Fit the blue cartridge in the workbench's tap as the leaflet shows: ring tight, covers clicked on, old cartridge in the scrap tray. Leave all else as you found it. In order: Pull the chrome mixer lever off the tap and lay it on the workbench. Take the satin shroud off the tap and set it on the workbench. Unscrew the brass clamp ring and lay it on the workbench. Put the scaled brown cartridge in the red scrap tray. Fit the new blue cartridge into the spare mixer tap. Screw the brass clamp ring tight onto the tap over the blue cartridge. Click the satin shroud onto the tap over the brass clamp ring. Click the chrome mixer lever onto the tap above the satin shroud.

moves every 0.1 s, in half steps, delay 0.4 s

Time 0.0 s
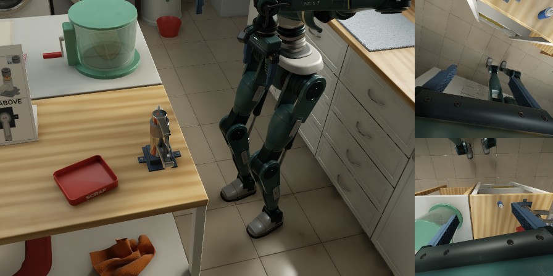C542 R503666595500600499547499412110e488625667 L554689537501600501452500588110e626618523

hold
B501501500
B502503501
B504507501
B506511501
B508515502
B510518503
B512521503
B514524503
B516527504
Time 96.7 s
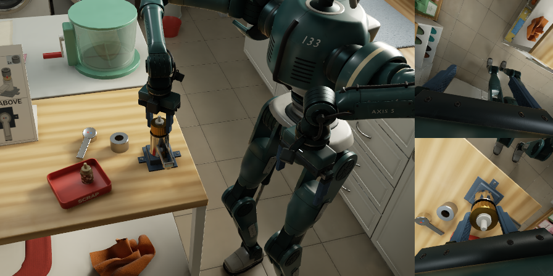C542 R484727514500600500590500457050e476653587 L568689427501600501444500583110e640619420

R500500500501608502500
R500500500501608502500
R500500500503608500500e500496500
R500500500503608500500
R500500500503608500500
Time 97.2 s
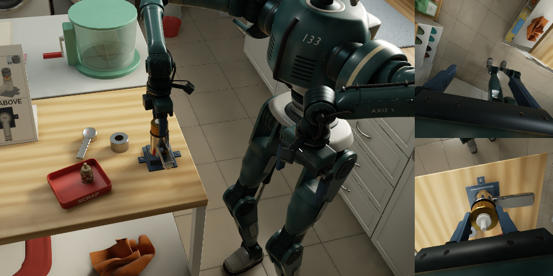C542 R484727514500600499525499403050e476653587 L567689427501600501444500583110e640617420

R500500500503608500500
R500500500502610499500e499498496
R500500500502608499500
R500500500502608499500
R501500502502608499500
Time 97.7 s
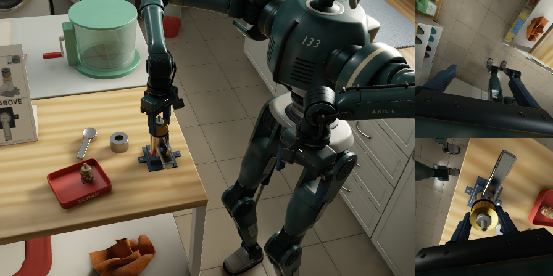C542 R484727514500600499433499426050e477654587 L568689427501600501444500583110e641619421

R501500502502608499500e500498497
R501500502502608499500
R501500502502608499500
R501500502502608499500
R501500502502604499500
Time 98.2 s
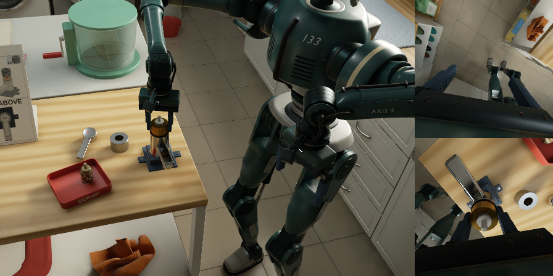C542 R484727514500600499401500515050e476654587 L568689427501600501444500583110e640618420

R501500502502578499500e500496500
R501500502502550499500
R501500502502536499500
R501500502502532499500
R501500502502530499500
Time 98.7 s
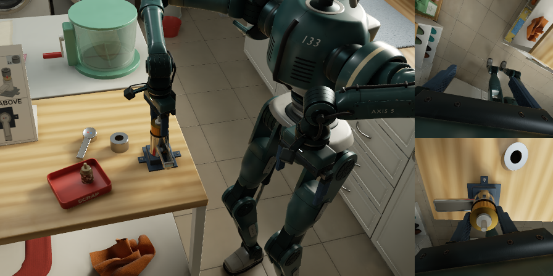C542 R484727514500600499457500590050e476655587 L567689427501600501444500583110e640618420

R500500500502532499500
R500500500502534499500
R500500500502534499500
R500500500502532499500
R500500500500532500500
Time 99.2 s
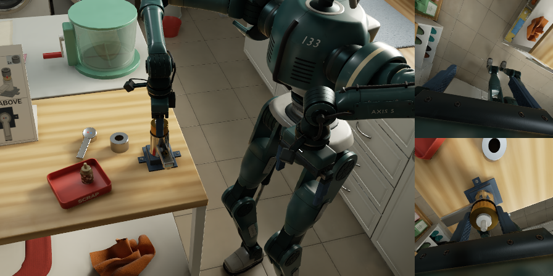C542 R484727514500600499493501600050e476654587 L567689427501600501444500583110e641619420

R500500500501528502500
R500500500500520500500
R500500500500514500500
R500500500500512500500
R500500500500514500500
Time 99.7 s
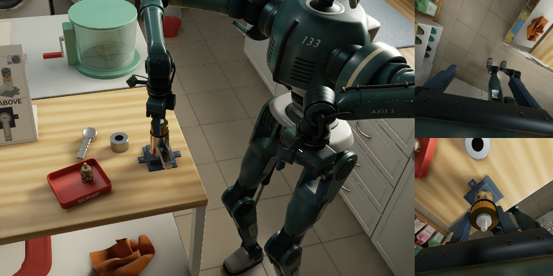C542 R484727514500600500521500598051e476655587 L568689427501600501444500583110e641619420

R500500500500498500500
hold
hold
hold
hold
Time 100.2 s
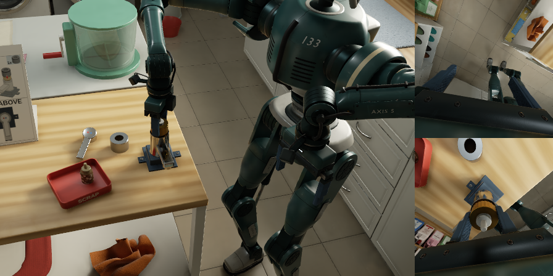C542 R484727514500600500531500595050e476655587 L568689427501600501444500583110e641619420

R500500500500496500513
hold
hold
hold
hold
hold
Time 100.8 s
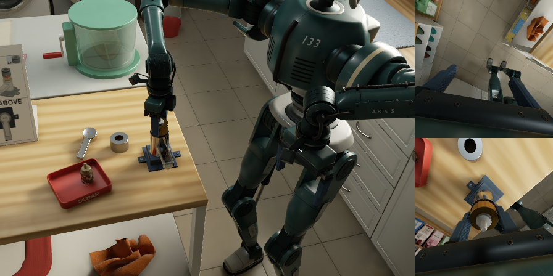C542 R484727514500600500530500595058e476655587 L568689427501600501444500583110e641619420

R500466500500490500514
R497434500500480500500
R486428505500476500500
R473450510500474500500
R441486517500470500500
R414520524500462500500
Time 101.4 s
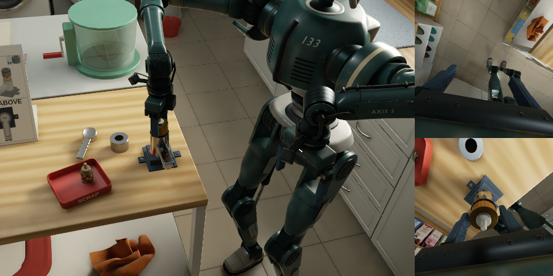C542 R484725514500600500527500596065e477654588 L567689427501600501444500583110e641619420

R397548531502454499500
R394566534500448500500
R410588529500448500500e499532498
R435604522501450502500
R464594511500458503500
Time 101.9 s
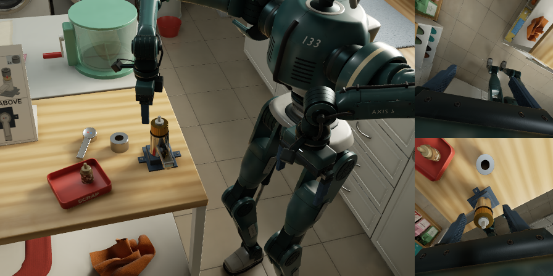C542 R473716518500600499500501600077e477651592 L568689427501600501444500583110e641619420

R485572503498470501500
R497538500498484501500
R500514500
hold
hold
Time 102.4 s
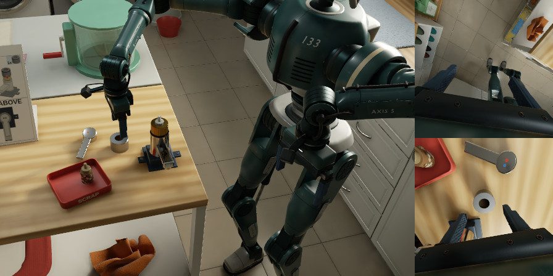C542 R452738524501600500457500590077e477661591 L567689427501600501444500583110e641619420

R500524500
R502546499
R502552499
R500540500
R500530500
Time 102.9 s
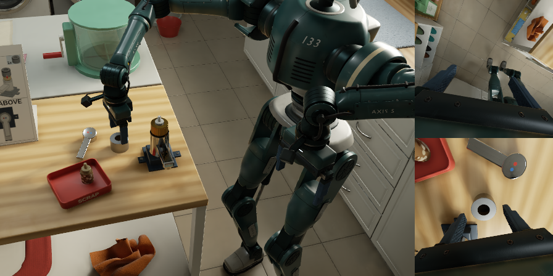C542 R452743524500600500451500587077e477663590 L568689427501600501444500583110e641619420

R500520500
hold
R500502500
R500500500500500500467
hold
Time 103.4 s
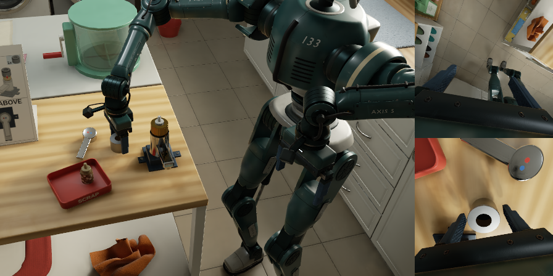C542 R452754524500600500451500587077e477668588 L568689427501600501444500583110e640619420

hold
hold
hold
hold
hold
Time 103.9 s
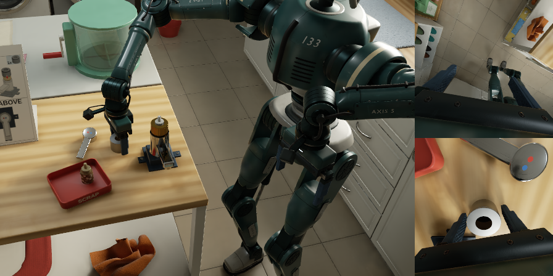C542 R452755524500600500451500587066e477669587 L568689427501600501444500583110e641619420

hold
R502462499500496500500
R506422498500490500500
R515392494500486500500
R530382491502482499500e499442520
R546380485502480499500
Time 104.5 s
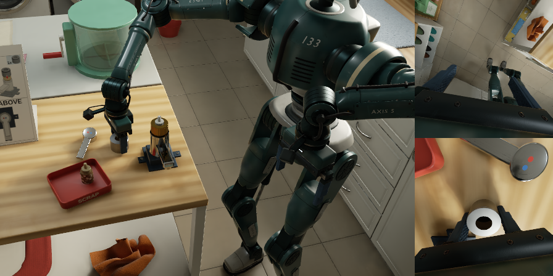C542 R452755524500600500451500587056e477669587 L568689427501600501444500583110e640619420

R558386481502480499500
R567392480502480499500
R570396477500480500500
R571398476499480498500
R571402476500482497500e504450485
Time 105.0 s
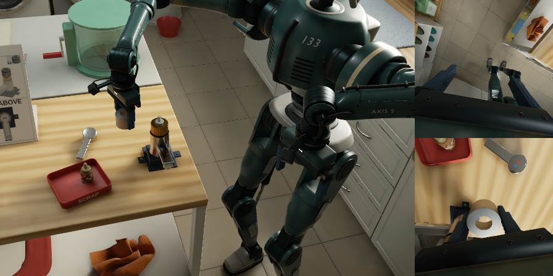C542 R459726522500600500438500579056e477656593 L568689427501600501444500583110e640619420

R562426480502484499500e503460480
R550460484502488499500
R533514491500488497500
R518558494499488498500
R508588497500486500500
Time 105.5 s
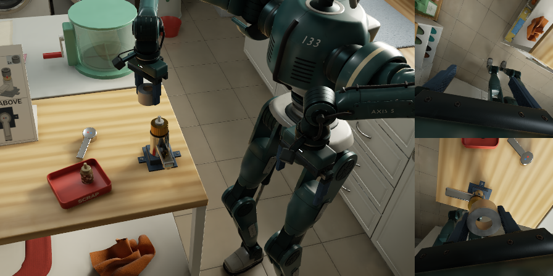C542 R478699516500600500426500567056e478645592 L568689427501600501444500583110e640619420

R503594500500486500500
R501576502500490500500
R500550500
R500522500
R500506500
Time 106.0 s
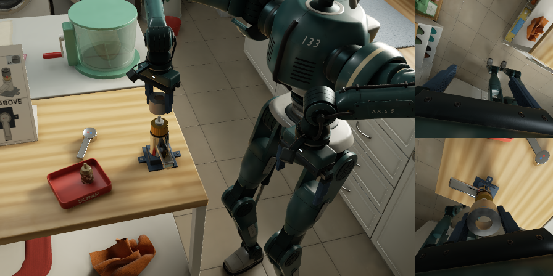C542 R484709514500600501418500557056e477647589 L567689427501600501444500583110e641619421

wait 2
R500500500
R500502500
R500506500
R500508500
R500510500
R498510501
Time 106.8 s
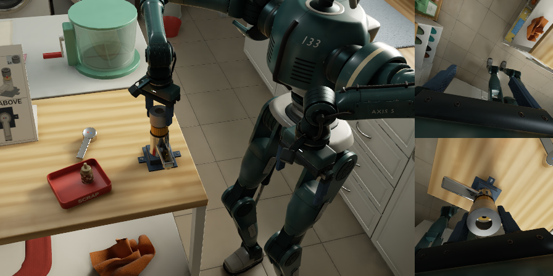C542 R484718514500600500416500555056e477652588 L568689427501600501444500583110e641619421

R498512501
R500500500
hold
hold
hold
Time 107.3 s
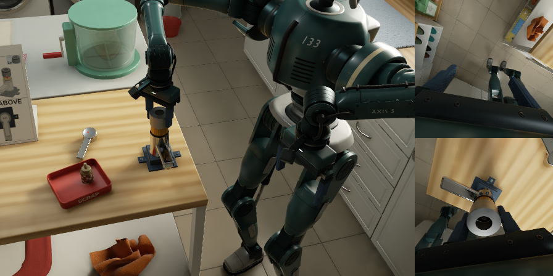C542 R484720514500600500416500555056e477653588 L568689427501600501444500583110e641619421

hold
hold
hold
R498502501
R500506500
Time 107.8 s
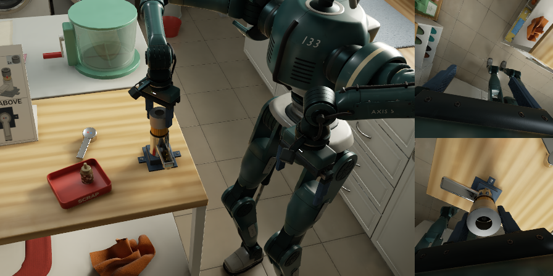C542 R484720514500600500416500555056e477653588 L568689427501600501444500583110e641619421

hold
hold
hold
R500500500
R500502500
R500506500
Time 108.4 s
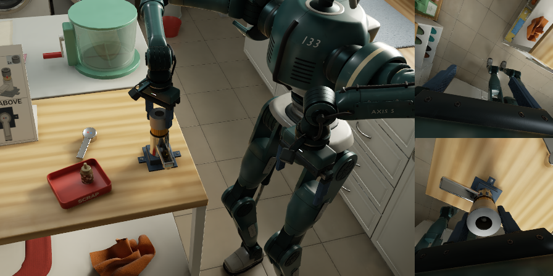C542 R484721514500600500416500555056e477654588 L568689427501600501444500583110e641619421

R500508500
R500510500498500501500
R500510500
R501510502
R500510500
R500510500
R500510500
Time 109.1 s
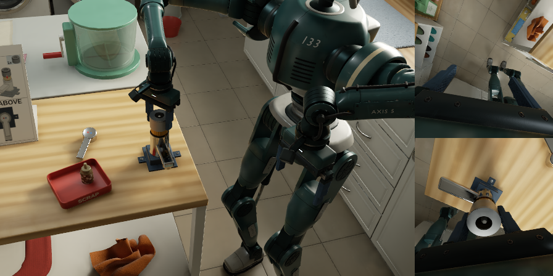C542 R484723514500600500416500555056e477654588 L568689427501600501444500583110e641619421

R500510500
R500510500
R500508500
hold
hold
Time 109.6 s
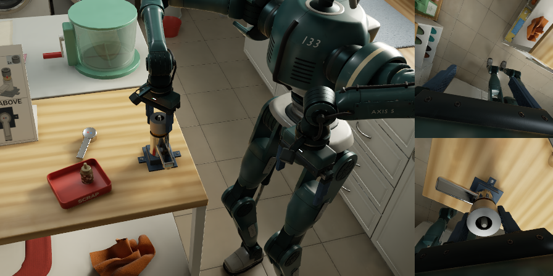C542 R484725514500600500416500555056e476655588 L568689427501600501444500583110e641619421

hold
R500500500
R500502500
R500506500
R500510500
R500510500
R500510500
R500500500
